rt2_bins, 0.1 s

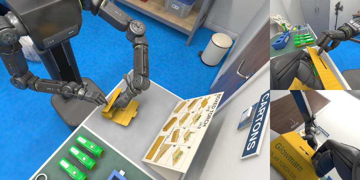R 484 -19 78, 72 30 -63, 55 31 78, 0, tips 18 37 67, 14 45 106, 5 37 63, -8 33 56, -18 33 50. L 503 33 65, -50 -9 -86, -31 95 8, 52, tips 17 6 103, 14 -79 106, 5 -37 62, -8 -34 56, -18 -33 50. Base. Camera 865 -252 917, -34 41 -84, 69 72 8

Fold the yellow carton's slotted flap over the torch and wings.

0 128 128 128 128 128 128 255 128 128 128 128 128 128 128 128 128 128 128 128 128 128 128 128 128 128 128 128 128 79 128 128 128 128 127 127 128 128 128 128 128 128 128 128 128 128 128 128
